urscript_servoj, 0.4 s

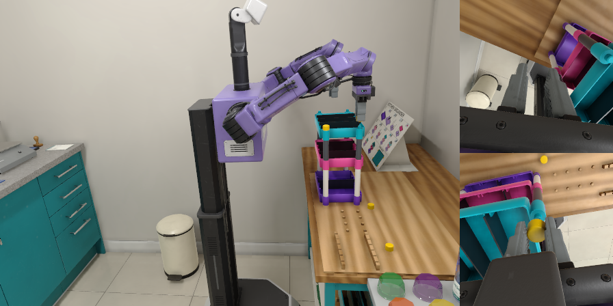R joints 125 15 72 83 -22 -106 95, 494 -13 1199, 0 0 -100, 0 -100 0, 24. L joints 115 74 91 106 -18 -145 -74, 441 361 1217, 0 -1 -100, 24 -97 1, 25. Torso joints 836. Base. Camera 232 -1342 1550, -17 93 -33, 98 15 -9
servoj([2.1782, 0.2665, 1.2484, 1.4469, -0.3879, -1.8442, 1.6510]) # right
rq_move(190) # right
servoj([2.0012, 1.2832, 1.5835, 1.8473, -0.3177, -2.5231, -1.2856]) # left
rq_move(188) # left
set_torso([0.836])
set_base([0.000, 0.000, 0.0000])

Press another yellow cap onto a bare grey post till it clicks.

servoj([2.1759, 0.2702, 1.2472, 1.4534, -0.3946, -1.8372, 1.6492]) # right
rq_move(253) # right
servoj([2.0017, 1.2815, 1.5831, 1.8465, -0.3170, -2.5235, -1.2847]) # left
set_base([0.000, 0.000, 0.0001])
